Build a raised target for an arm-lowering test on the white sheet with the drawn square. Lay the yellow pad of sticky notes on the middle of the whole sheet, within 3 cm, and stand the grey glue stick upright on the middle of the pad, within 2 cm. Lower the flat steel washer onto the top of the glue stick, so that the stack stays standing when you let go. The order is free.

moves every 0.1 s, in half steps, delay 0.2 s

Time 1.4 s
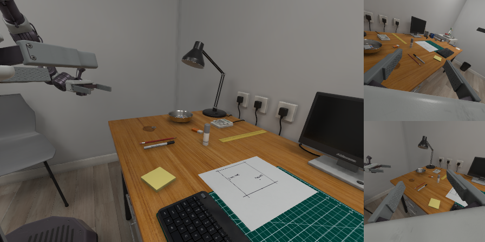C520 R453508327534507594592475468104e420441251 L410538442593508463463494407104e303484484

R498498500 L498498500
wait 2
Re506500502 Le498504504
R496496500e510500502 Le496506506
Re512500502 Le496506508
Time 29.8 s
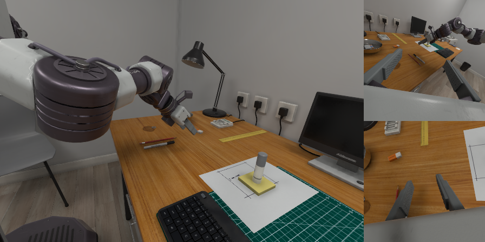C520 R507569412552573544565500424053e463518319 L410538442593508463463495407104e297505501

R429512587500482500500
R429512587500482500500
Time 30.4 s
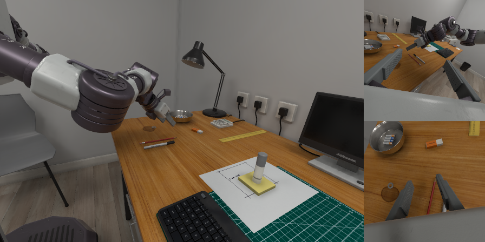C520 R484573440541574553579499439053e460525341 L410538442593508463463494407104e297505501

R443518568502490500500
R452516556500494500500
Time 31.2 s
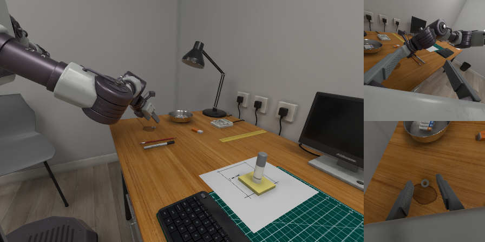C520 R465580464535574557585500447053e453528359 L410538442593507463463494407104e297505501

hold
R500498498
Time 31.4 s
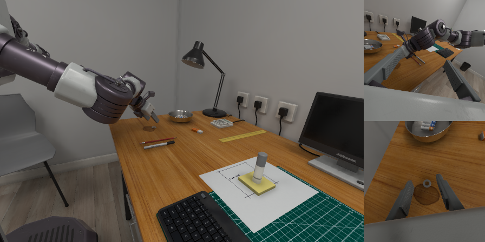C520 R465580464536574557585500447053e453528359 L410538442593507463463494407104e297505501

hold
R502504502500500500487
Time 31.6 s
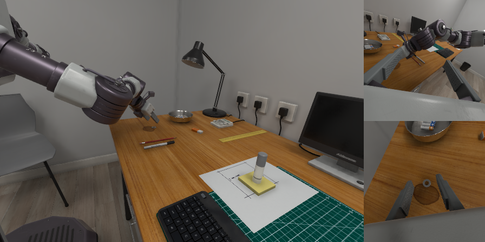C520 R465580464535574557585500447053e453528359 L410538442593507463463494407104e297505501

R504514506
R506522510
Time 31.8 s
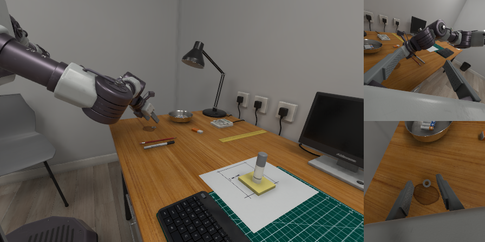C520 R465581464535574557585500447052e453528359 L410538442593507463463494407104e297505501

R504526510
R504524506
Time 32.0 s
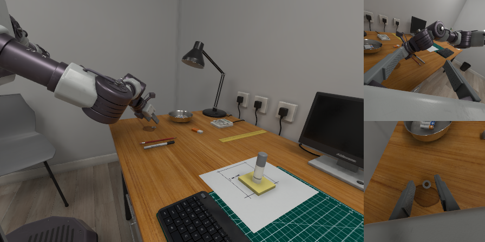C520 R466583466535574557585500447040e452528360 L410538442593507463463494407104e297505501

R502522502
R502518500
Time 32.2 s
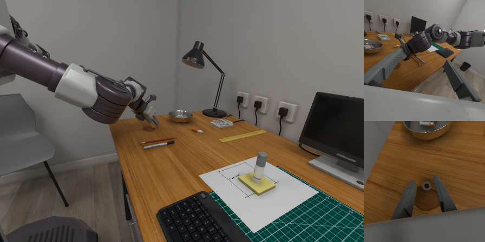C520 R467587467535574557585500447040e452529361 L410538443593508463463494407104e297505501

R500514498
R500508498
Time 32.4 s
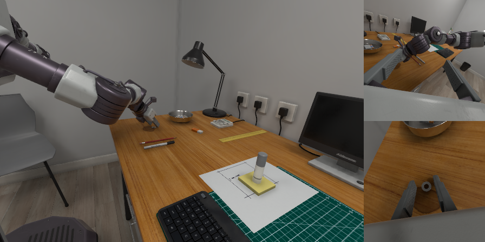C520 R467589467535574557585500447040e451530361 L410538442593508463463495407104e297505501

hold
hold
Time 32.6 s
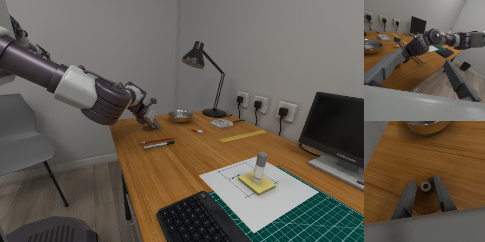C520 R467590467536574557585500447040e451530361 L410538442593507463463495407104e297505501

hold
R498502498500500500490
R498502498500500500490
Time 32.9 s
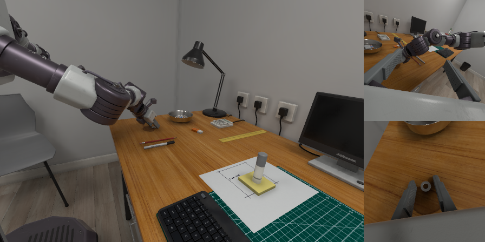C520 R467590467536574557585500447040e451530361 L410538442593507463463494407104e297505501

R500502498500500500476
R500500498
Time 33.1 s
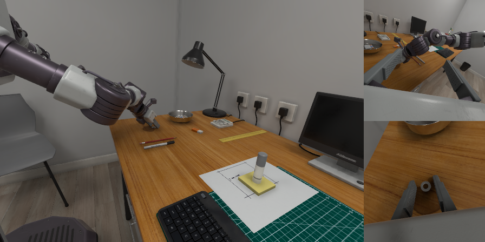C520 R467590467536574557585500447035e451530361 L410538442593507463463494407104e297505501

hold
hold
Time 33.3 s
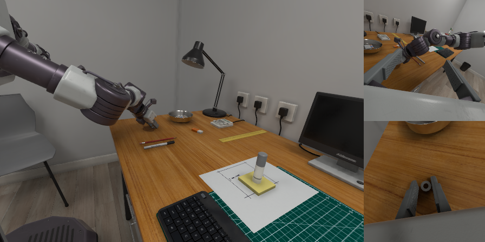C520 R467590467536574557585500447027e451530361 L410538442593507463463494407104e297505501

hold
hold
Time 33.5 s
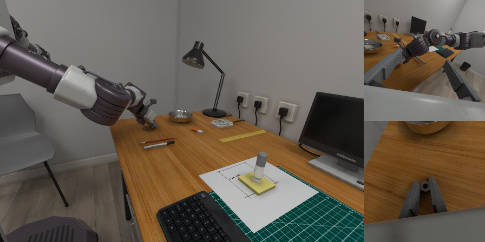C520 R467590467536574557585500447022e451530361 L410538442593507463463494407104e297505501

R500488498500500500490
R500472496
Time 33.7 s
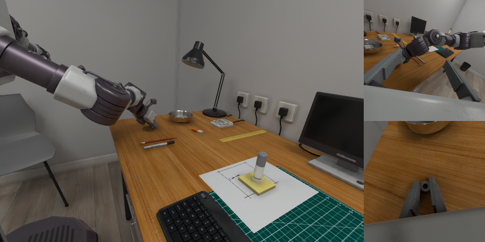C520 R467590467536574557585500447022e451530361 L410538442593507463463494407104e297505501

R509458486
R525452469
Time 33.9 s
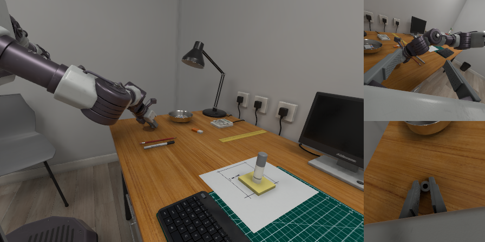C520 R467588467536574557585500447022e451529361 L410538442593507463463494407104e297505501

R542454448500502500500
R555462432500506500500
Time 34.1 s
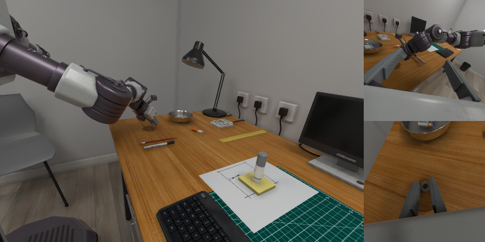C520 R469583464536574557585500447022e454527358 L410538443593507463463494407104e297505501

R565470421500512500500
R569474417500516500500
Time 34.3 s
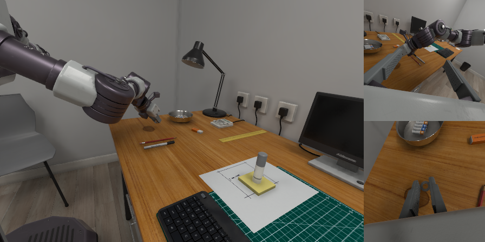C520 R475578457537574557584500446022e457526352 L410538442593507463463494407104e297505501

R569476415500516500500
R567476415500516500500e514490441
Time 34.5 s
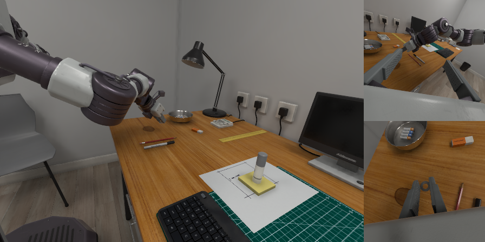C520 R483576448540574555580500441022e460524345 L410538442593507463463494407104e297505501

R569474415500518500500
R569474417500518500500
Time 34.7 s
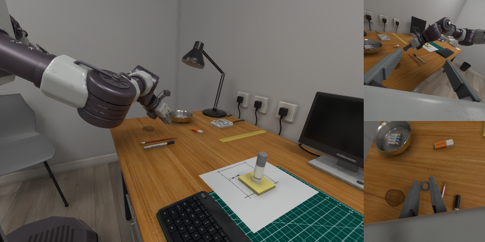C520 R490573439543573552577500436022e461523338 L410538442593507463463494407104e297505501

R569472417500516500500
R567474415500516500500
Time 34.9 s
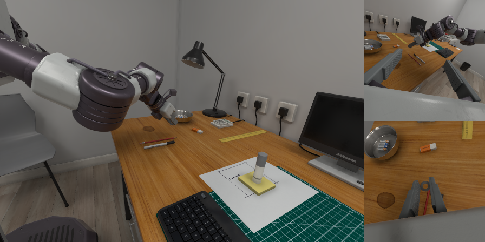C520 R498570431547573549572500431022e463521332 L410538442593508463463494407104e297505501

R567472417500518500500
R567472415500518500500
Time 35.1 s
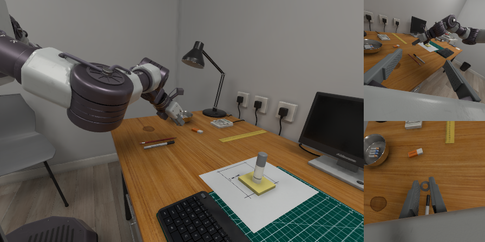C520 R506568422549573546568500427022e464519326 L410538442593507463463494407104e297505501

R567472417500518500500
R567474415498518500500
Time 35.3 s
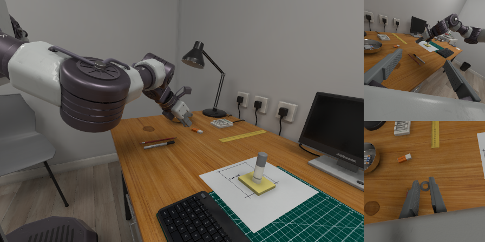C520 R513565413552574543563500422022e464516321 L410538442593507463463495407104e297505501

R567474415498518500500
R567474415500518500500
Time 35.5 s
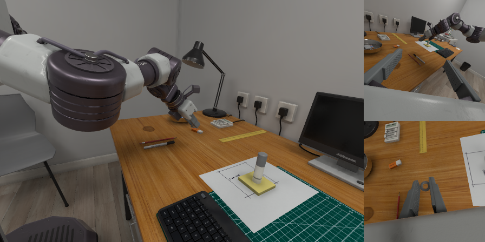C520 R520562404555574539558500418022e465513316 L410538442593508463463495407104e297505501

R567476415500516498500
R567480413500516498500
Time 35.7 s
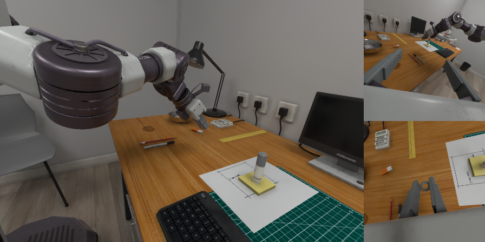C520 R528560395557574535552500415022e465511312 L410538442593508463463495407104e297505501

R567486413500518500500
R569488413500518500500
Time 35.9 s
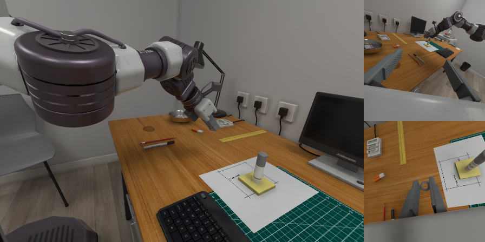C520 R535558386560574532547500412022e465508308 L410538442593508463463495407104e297505501

R565494419500514498500
R557500428500512498500
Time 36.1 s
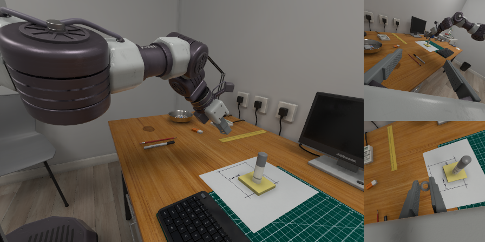C520 R543557377561574528541500409022e464507306 L410538442593508463463495407104e297505501

R548504436
R540506444500504500500
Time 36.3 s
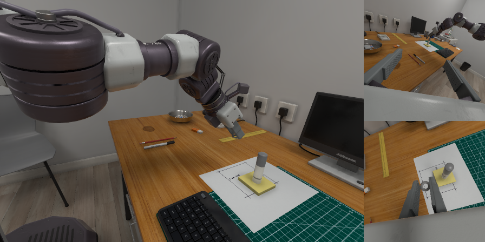C520 R550557369563574525537500407022e464506304 L410538442593508463463495407104e297505501

R530506459
R523506469
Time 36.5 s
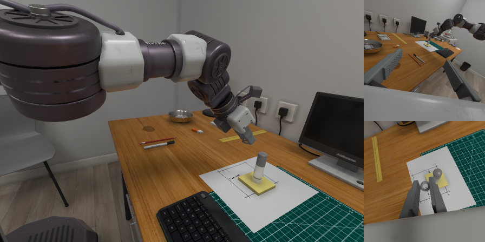C520 R555558363563574524536500407022e464505303 L410538442593508463463495407104e297505501

R515504479
hold
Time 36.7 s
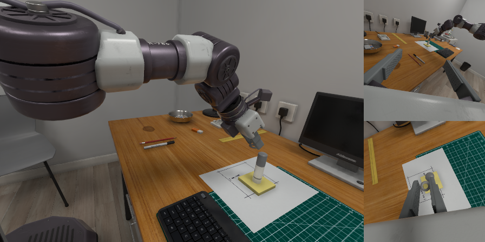C520 R557559360563574524536500407022e464504303 L410538442593508463463495407104e297505501

hold
hold
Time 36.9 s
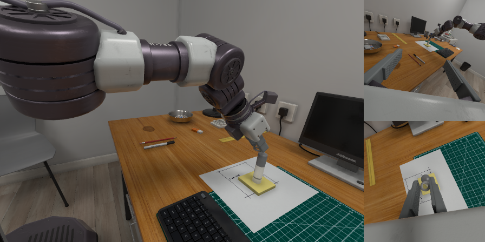C520 R559559358563574524536500407022e464504303 L410538442593508463463495407104e297505501

hold
R506502502
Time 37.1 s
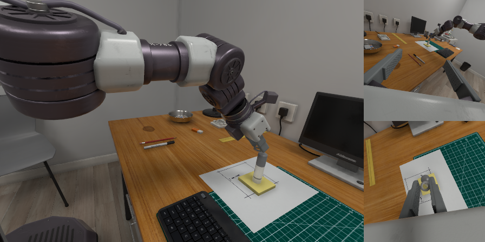C520 R559559359563574524536500407022e464504303 L410538442593508463463495407104e297505501

R514504505
R518504507
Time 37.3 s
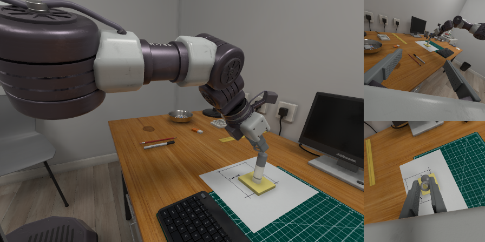C520 R559559359563574524536500407022e464504304 L410538442593508463463495407104e297505501

R516504503
R510506504
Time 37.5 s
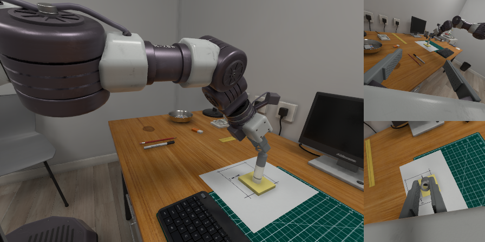C520 R561560360563574524536500407022e465504307 L410538442593508463463495407104e297505501

R506506502
R504506502
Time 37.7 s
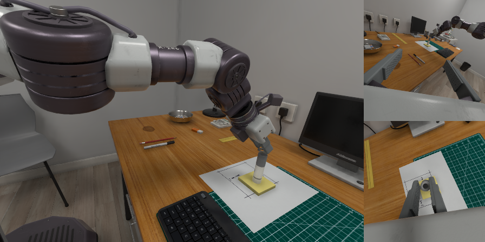C520 R563561360563574524536500407022e466504308 L410538442593508463463495407104e297505501

R500506500
R498504500
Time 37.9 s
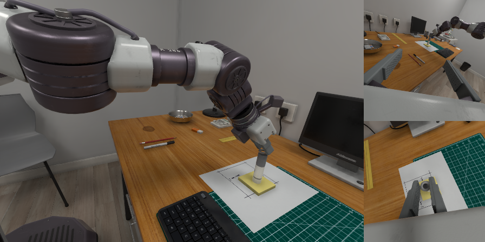C520 R564562360563574524536500407022e466505309 L410538442593508463463495407104e297505501

hold
hold
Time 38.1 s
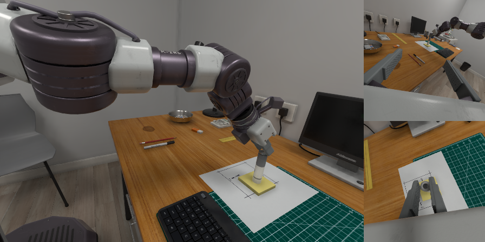C520 R564563360563574524536500407022e466505309 L410538442593508463463495407104e297505501

hold
R498498498500500500534
hold
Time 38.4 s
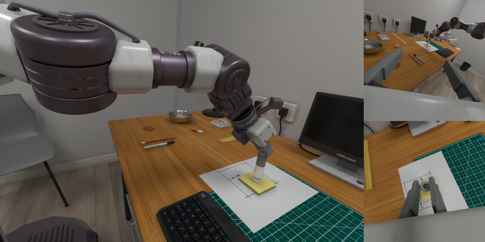C520 R564563360563574524536500407022e466505310 L410538442593508463463495407104e297505501

hold
hold
